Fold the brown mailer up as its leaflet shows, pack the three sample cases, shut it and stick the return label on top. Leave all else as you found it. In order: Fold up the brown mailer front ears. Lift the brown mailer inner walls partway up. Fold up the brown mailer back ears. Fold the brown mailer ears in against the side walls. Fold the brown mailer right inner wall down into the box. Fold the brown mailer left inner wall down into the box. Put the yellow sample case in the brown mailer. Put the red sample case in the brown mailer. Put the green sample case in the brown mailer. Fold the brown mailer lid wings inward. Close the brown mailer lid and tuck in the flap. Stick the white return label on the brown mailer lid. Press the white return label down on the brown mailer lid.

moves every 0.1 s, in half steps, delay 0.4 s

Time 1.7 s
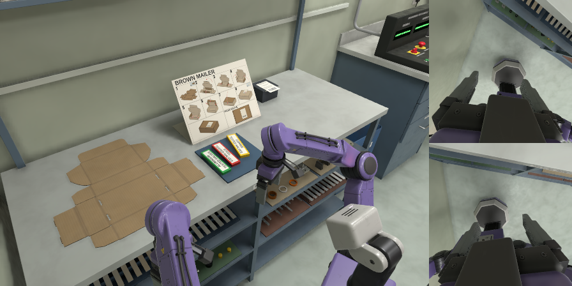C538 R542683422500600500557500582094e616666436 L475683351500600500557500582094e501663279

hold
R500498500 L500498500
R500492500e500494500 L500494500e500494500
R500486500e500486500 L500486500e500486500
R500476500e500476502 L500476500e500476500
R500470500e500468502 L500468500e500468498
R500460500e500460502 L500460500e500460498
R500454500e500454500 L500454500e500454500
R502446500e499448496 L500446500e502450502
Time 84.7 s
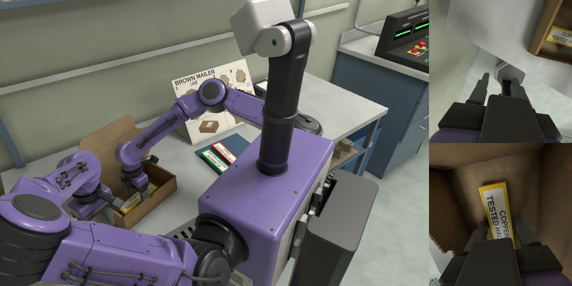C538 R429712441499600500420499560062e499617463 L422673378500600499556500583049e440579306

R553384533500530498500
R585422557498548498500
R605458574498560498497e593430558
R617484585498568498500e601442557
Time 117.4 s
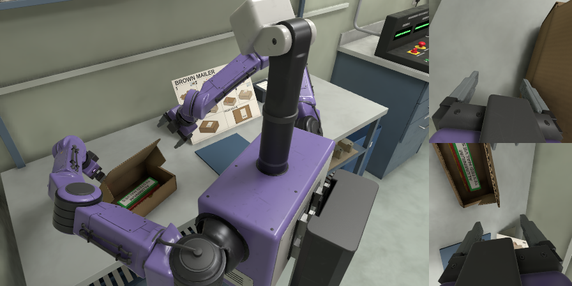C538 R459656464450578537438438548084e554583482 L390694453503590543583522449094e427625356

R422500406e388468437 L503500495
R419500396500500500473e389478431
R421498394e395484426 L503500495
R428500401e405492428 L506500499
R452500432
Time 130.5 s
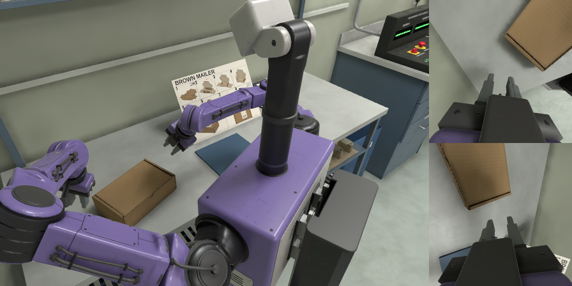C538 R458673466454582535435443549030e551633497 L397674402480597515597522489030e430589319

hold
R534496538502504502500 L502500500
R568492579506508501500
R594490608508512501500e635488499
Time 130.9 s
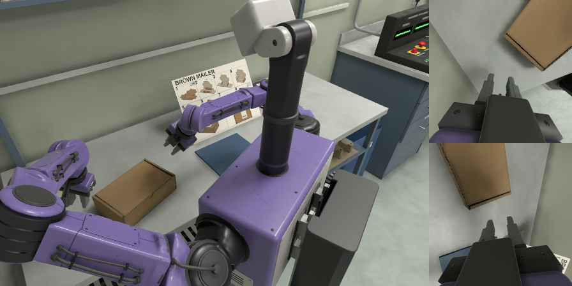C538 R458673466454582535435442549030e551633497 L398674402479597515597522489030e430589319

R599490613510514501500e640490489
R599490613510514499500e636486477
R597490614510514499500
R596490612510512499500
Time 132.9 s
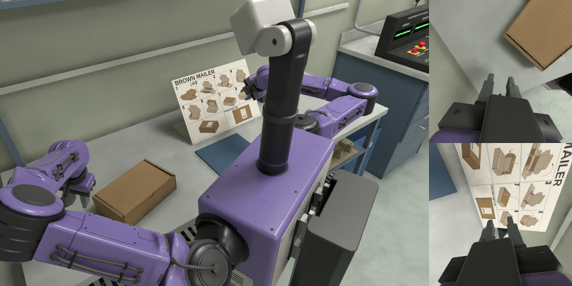C538 R535664556472568567453429553030e618624469 L398674402479597515597522489030e430589319

R596488612510514499500
R596488612510514499500
R596488612510512501500
R596488610510512501500
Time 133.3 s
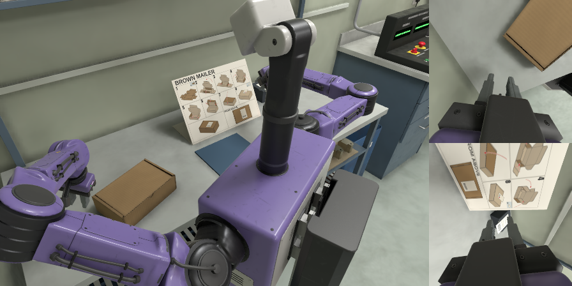C538 R555662578478564574458425552030e617624470 L398674402479597516597522489030e430589319

R591488604510512501500
R563490572508510499500
hold
hold
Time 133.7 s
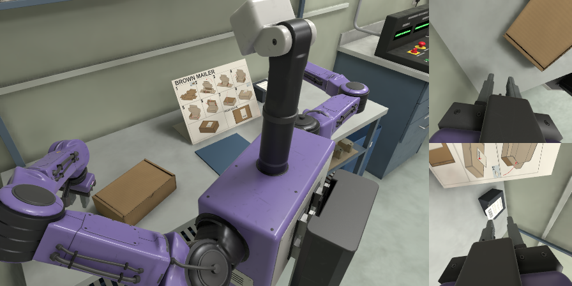C538 R573660598484560579462423551030e612626477 L398674402479597516597522489030e430589319

hold
hold
hold
hold
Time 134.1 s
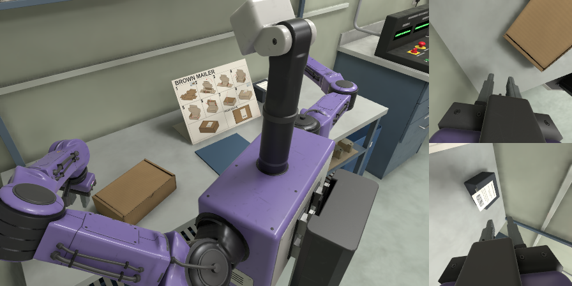C538 R581659607487557581464421550030e607627481 L398674403479597515597522489030e430589319

R498502500
hold
R498500498
hold
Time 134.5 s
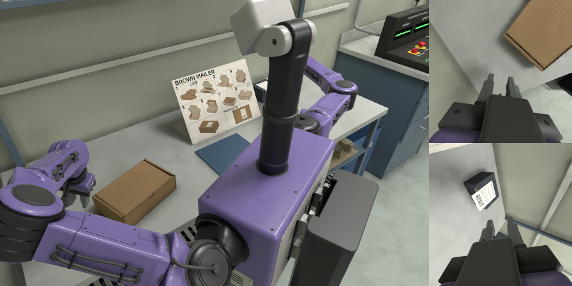C538 R581659607487557581464421550030e607627481 L398674402479597515597522489030e430589319

R498500500
hold
hold
R500504500 L500504500
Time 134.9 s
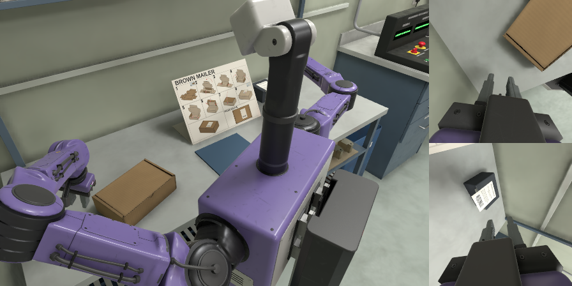C538 R580659607487557581464421550030e607627481 L398674402479597515597522489030e430589319

R500514500e500512500 L500514500e500514502
R500532500e500530500 L500532500e500532500
R500548500e500544500 L500548500e500548500
R500560500e500552500 L500562500e498554502
R500560500e500552500 L500562500e498554502
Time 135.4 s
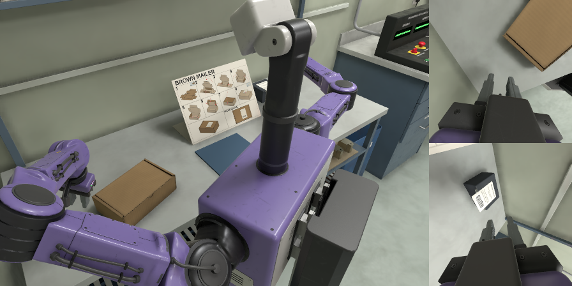C538 R580660607487557581464421550030e607627481 L398674403479597515597522489030e430589319

R500554500e500552500 L500556500e498552502
R500550498e500550500 L500550500e500550500
R500548498e500550500 L500548498e500550500
R500548498e500550500 L500548498e500550500
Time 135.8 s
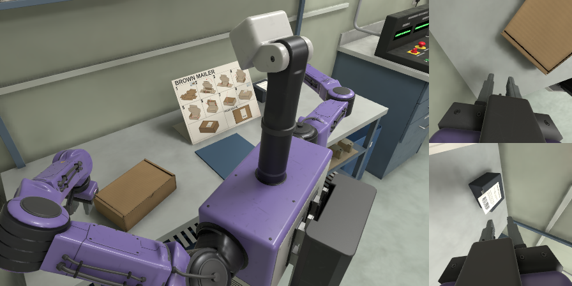C538 R580668607487557581464421550030e607633481 L398683403479597515597522489030e430596319

R500546500e500550500 L500546500e500548500
R500538500e500546500 L500538500e502546498
R500524500e500536500 L500524500e502534498
hold
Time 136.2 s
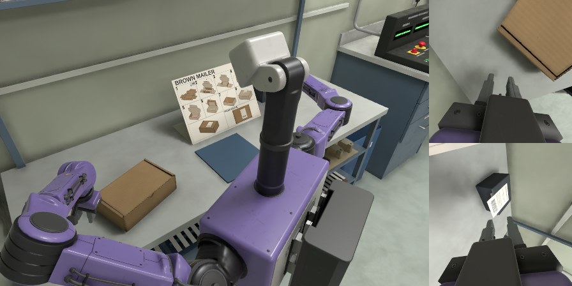C538 R580678607487557581464421550030e607642481 L398692402479597515597522489030e430605320

hold
hold
hold
R507524521507500505503
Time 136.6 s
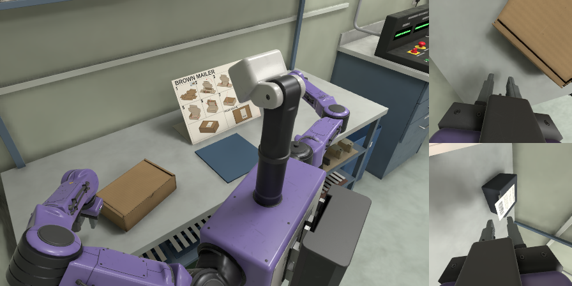C538 R580684607487557581464421550030e607651481 L398699403479597515597522489030e430613319

R512546543514500510504
R512556557516500514500
R506550560516500512500
R494530555
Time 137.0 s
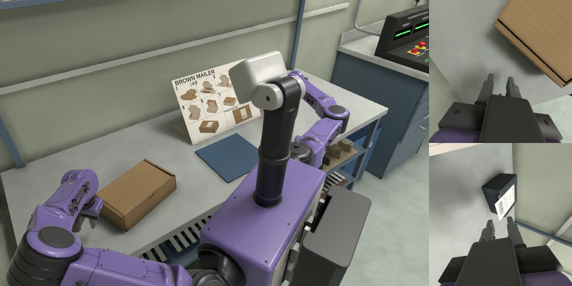C538 R580685608487556582465420549033e607652481 L398698402479597515597522489030e430613319

R484510547506500501484
R482496531504500499500
R490494516502500500466
R495490507
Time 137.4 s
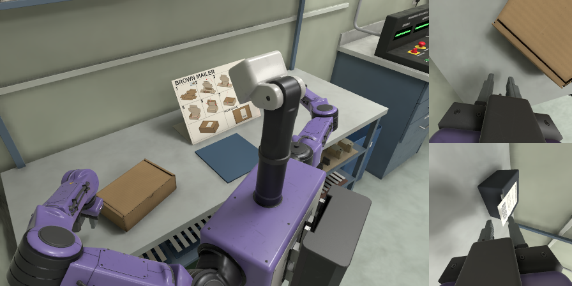C538 R582693617483549586470414542034e600653486 L398699403479597515597522489030e430613319

R497494505
R498500502
hold
hold
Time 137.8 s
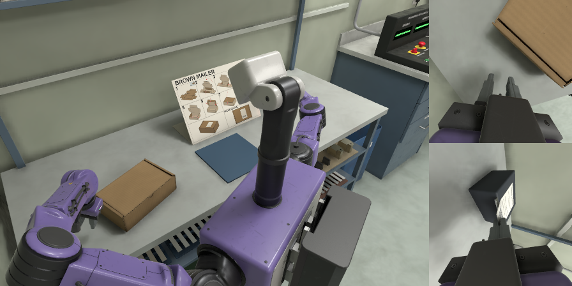C538 R579692622483546587471413540001e590655492 L398699402479597516597522489030e430613319

R500502502
R500498500
R504490497
R507478491
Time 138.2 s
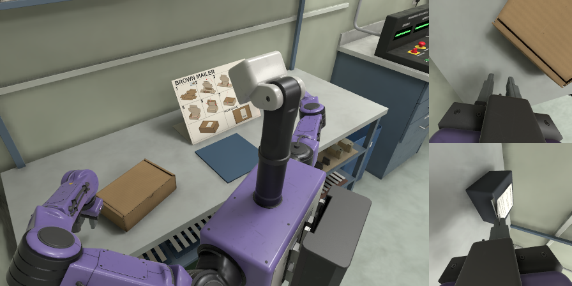C538 R579691622482546587471413540000e590655491 L398699402479597516597522489030e430613319

R514462482
R520446471
R525434462
R534424453
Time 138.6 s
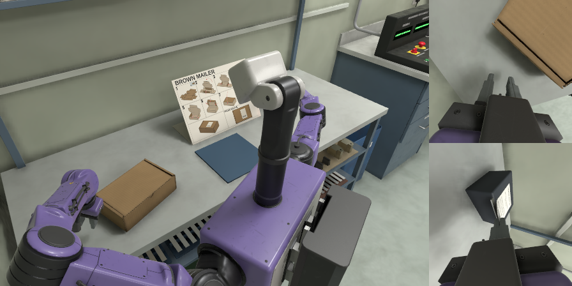C538 R579690622483547587470414541000e592654491 L398699403479597515597522489030e430613319

R539424446
R531444459
R515470478
R503492494500500500500
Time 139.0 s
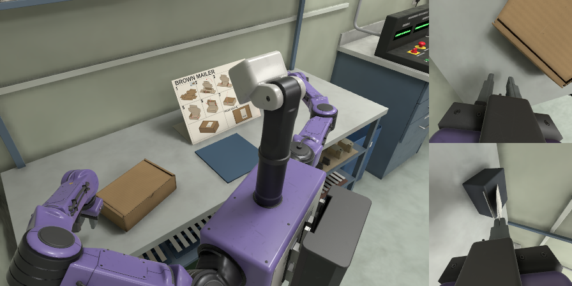C538 R584679616483547587470414541000e602653485 L398699403479597515597522489030e430613319

hold
R498502502
R497498492 L500498500
R486482458500498500500 L500494502500504498500
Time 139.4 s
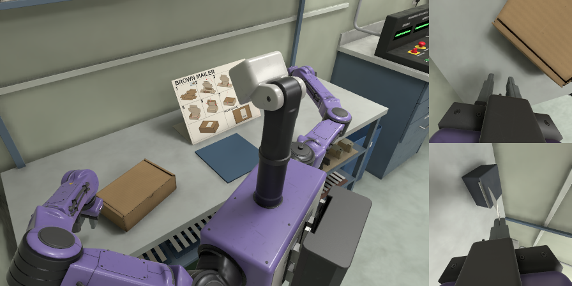C538 R588672611483547587471414541000e608653480 L398698402479597516597522489030e430613319

R472466417500496500500e562494439 L501488506499508496496
R461454390500494500500e572494423 L503486508501510494500
R449450382500494500500e562492425 L503482508501512494500
R435454384500494500500e547492431 L503484510501512494500
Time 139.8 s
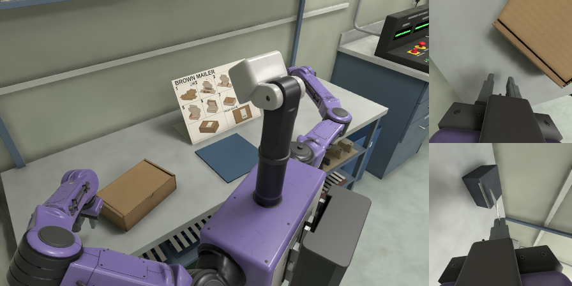C538 R587672609483547587471413541000e610653479 L398698403480597515597522489030e430614319

R426460389500492500500e537494444 L502484512501512496496
R417466394498492500500 L500484512501510496500
R411468399498492500500 L501484510501510494500
R406472402498494500500 L501484510499512494500
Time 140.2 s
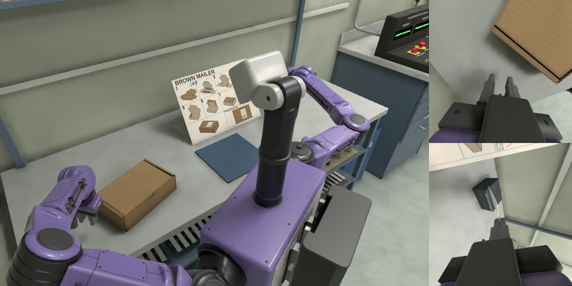C538 R578663589480546587469413539000e621652465 L398695404484597517597519482026e430614319

R402476405500494500500 L501484510501512494496
R396480407500494500500 L502484512501512496500
R395484410500492500500 L502484512501510496500
R393486412498492500500 L503484510499512494500
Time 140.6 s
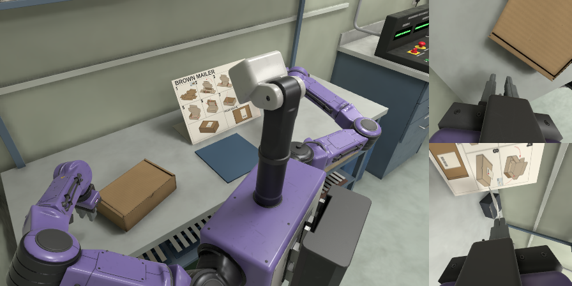C538 R565658573477546586468413538000e625651459 L398693406488598518596516477022e429615319

R393490412498494500500 L503484510499512494496
R391494412498494500500 L503484510501512494500
R389498414500494500500 L501484510501510494500
R391500414500494500500 L501484510501510496500
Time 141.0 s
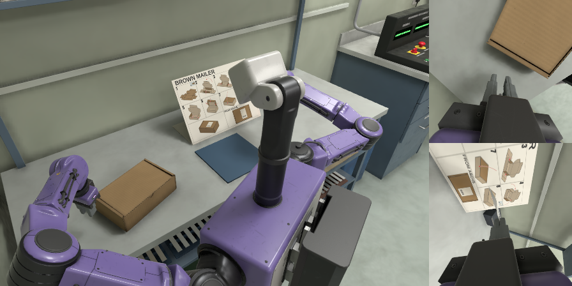C538 R547654556474546585467413537000e625650459 L399690408493598519594513470018e429616320

R391500414500494500500 L501482510501512496496
R393504412500494500500 L503484510501512496500
R393506412500494500500 L503484510501512494500
R395510412500494500500 L501484510499510494500
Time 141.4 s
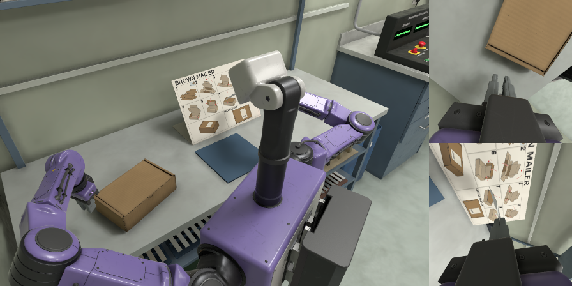C538 R525653539471546584465413536000e619649468 L399687410498598520592509463014e428617321

R397510409500494500500 L502484512499510494500
R399512409500494500500 L501484510499512494500
R400514407e362518568 L503484510501512494503
R402516405500496500500e352520557 L503484510501512494503
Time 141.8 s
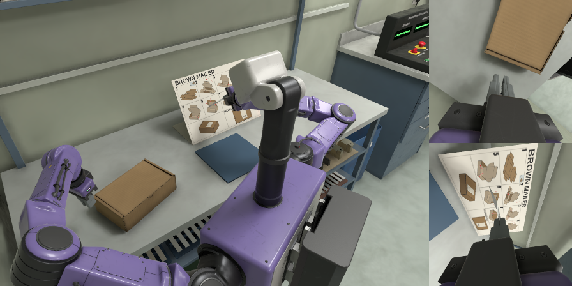C538 R506654523468546583464413535000e605649482 L400684412503598520590507456010e428617323

R402518403500494500500e348522541 L501484510501510496493
R404520402500494500500e346514525 L501484510501510496500
R407522400500494500500e350496511 L503484510501512496500
R411522397e360462497 L503482510501512494495e499498508
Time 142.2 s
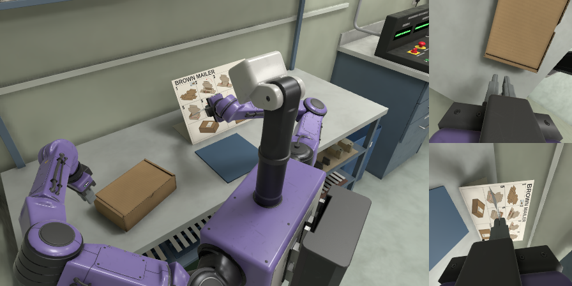C538 R491656509466547582463413534000e589651492 L400681413507598520587504450013e428618325

R413522395500494502500e368430482 L501482508501510494500e498506514
R416524393500494500500e376410467 L501490504499506496500
R418524392500494500500e380398448 L502496502500504498500
R422526392e384396433
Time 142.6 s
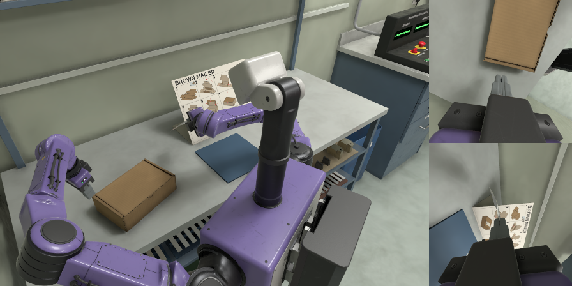C538 R473660492463547580462414533000e561653498 L401678415511597520583502444000e427619327

R426528391498496500500e390406418
R428528389498494500500
R428528387498494500500
R429530385498494500500e402488409
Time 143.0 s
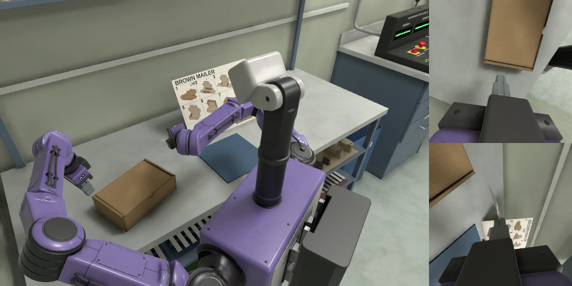C538 R458665472461546580461413531000e538639493 L401677416514597519581500441000e427619329

R434530390498494500500e413504411
R457522423e443512441
R478510461
hold
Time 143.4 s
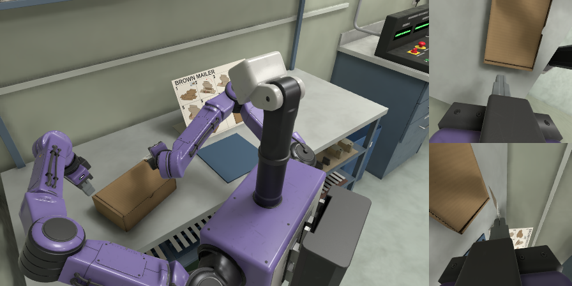C538 R443670450459546579460413530000e513624473 L401677416515597519581500441000e427619329

hold
hold
hold
hold
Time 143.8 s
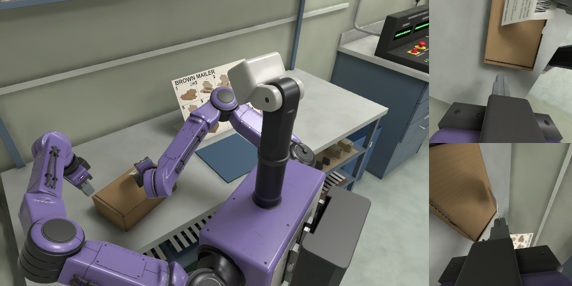C538 R437673440458546578459413529000e506625465 L401677416515597520581500441000e427619329

L498500498
R502498500 L496500499
hold
hold
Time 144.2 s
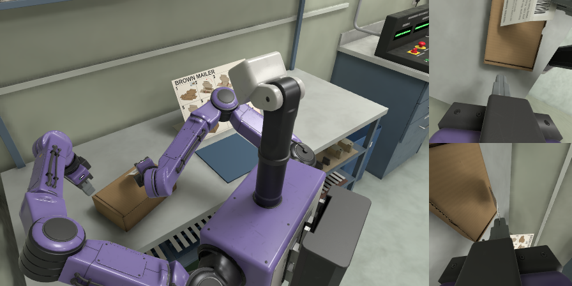C538 R437673440457546578459413529000e506626465 L401677416515597520581500441000e427619329

hold
hold
hold
R496512503 L523504537
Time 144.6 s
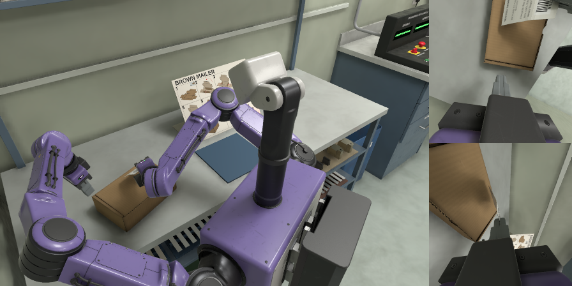C538 R438673440457546578459413529000e506626465 L400677416515597520581500441000e427620329

R494526503 L543510575
R496536503500498500500 L559514603
R502538502 L562514609
R509538495e492518499 L563516606500498500500e521512590
R514540488e490516497 L563520602e525520589
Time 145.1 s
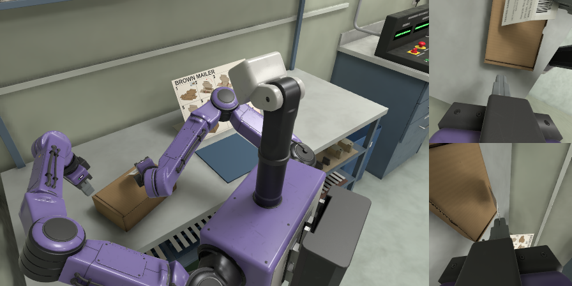C538 R437673440457546578459413529000e506626465 L401677417515597520581500441000e427619330

R514544486e489516493 L560540595
R515546490e489514491 L554560581
R511542492e491514495 L536566556
R509536495e491514495 L518562526
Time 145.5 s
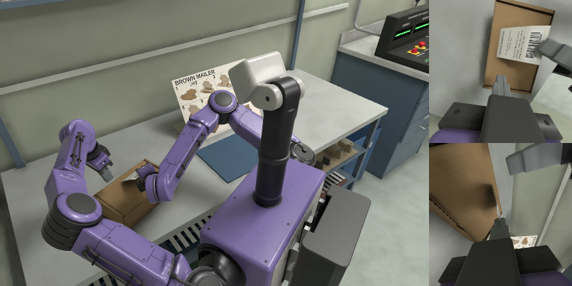C538 R437680441457546577459413529000e504629465 L412679436515597519581499441000e431620346

R505524495 L505548505
R501512496 L500534498
L500520498
R500500498498500500512 L500514500
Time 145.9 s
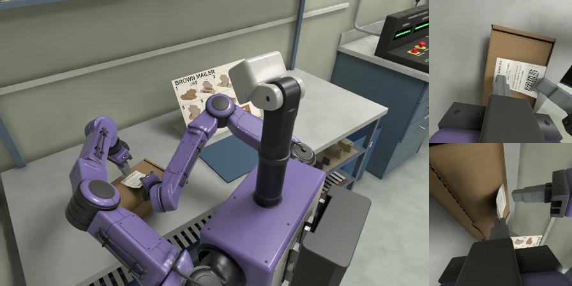C538 R440688439456546577459413529000e502632464 L422690451515597519581499442000e435626360

R498494500
R496486503
R502488500
R507492495
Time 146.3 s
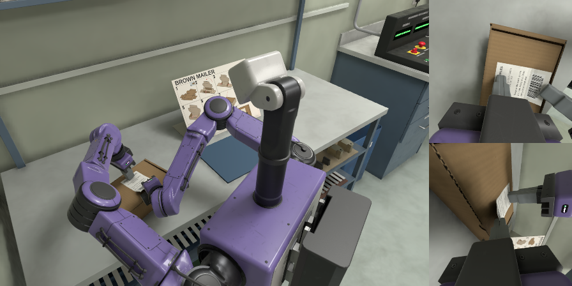C538 R440691438457546577459413529000e502633464 L422694451514597520581500442000e434628360

R520494485498492502500
R524494483493484505488e517500524
R502496500487476508500e533536560
R469500524483470510500
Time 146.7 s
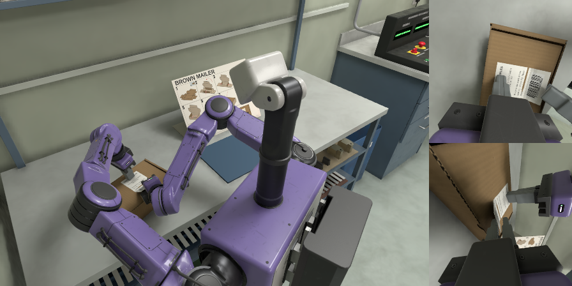C538 R441689438456547577460413530012e502632464 L422694451514597520581500442000e434628360

R436506549484466512500
R419512560486464512500
R432522550489470510500e554550557
R456530532493478507500
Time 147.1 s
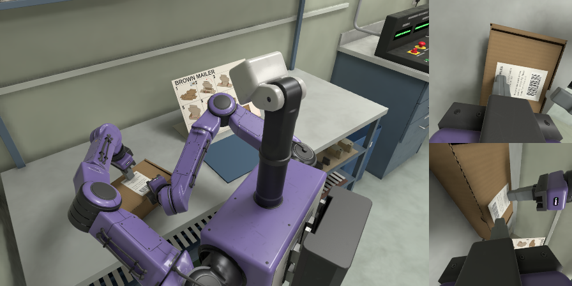C538 R444688435449548571459413529000e505633468 L422694451514597520581500442000e434628360

R482528513495488505500
R498518500
R514508488
R528506480
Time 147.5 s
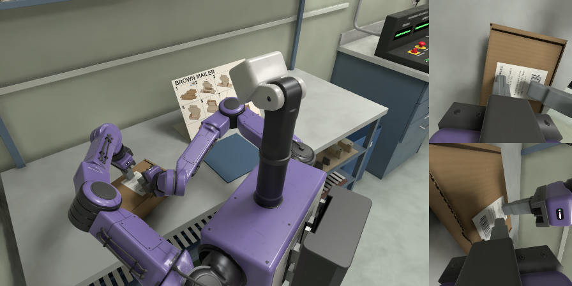C538 R431691445432550554459414530000e516646483 L422694451514597519581500442000e434628360

R537506473
R541506472e495504497
R539506472e495506497
R535504475e495504497
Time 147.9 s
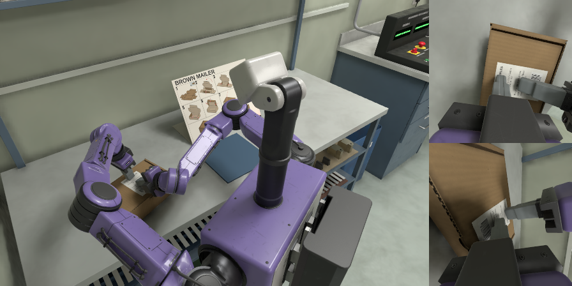C538 R431693445430550551460413529000e517647483 L422694451514597520581500442000e434628360

R522498485
R511484494497500496510
R506452511497500494507
R512426527495500491510e539460521 L498506500500500500510
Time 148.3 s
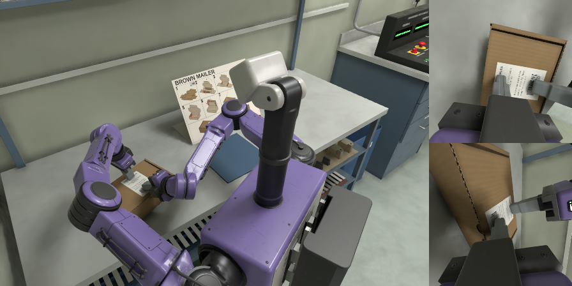C538 R439694439429549551461413529000e517647483 L422694451514597520581500442000e434628360

R522420556488500484500e575466542 L495474495498498500506
R536434582483500476515e600478551 L490440483498496500504
R544448599480500472500e614488551 L480428454498492500500
R550452600480500471515e615490543 L469440422496490501509
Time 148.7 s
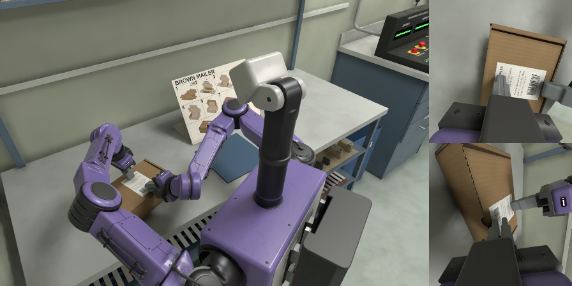C538 R441690438430551550459414530004e518645484 L422694451514597520581500442000e434628360

R550452598478500471500e605494530 L460460401494486501500
R545454593480500471500e588498520 L455468393492484499509
R531468566485500480500e558498510 L455472393492484499500
L455474393490484499510
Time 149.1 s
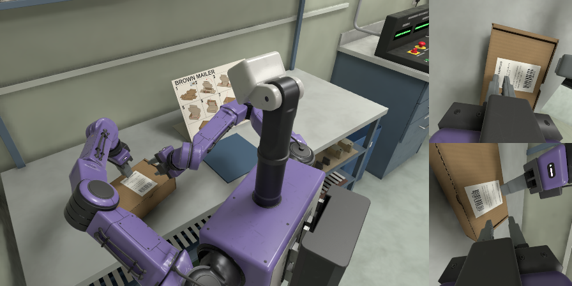C538 R447678451437563545449423537035e533640492 L420687448513597519583500444012e434623357

L457472393492484501500
L456472389492484501510
L454472389492486501500
L458474399492486501500e502492427
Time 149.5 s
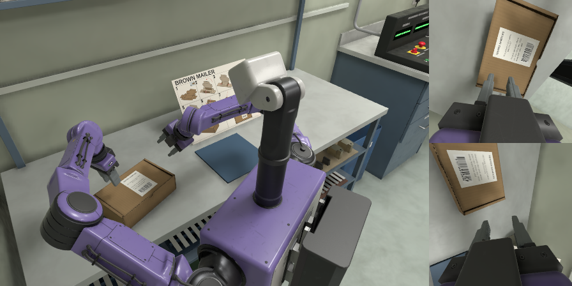C538 R455670467449578535436438546050e551639496 L412680428511598516588498452040e431616337

L472482431494490501500
L487492465
L496500488496498499500
hold
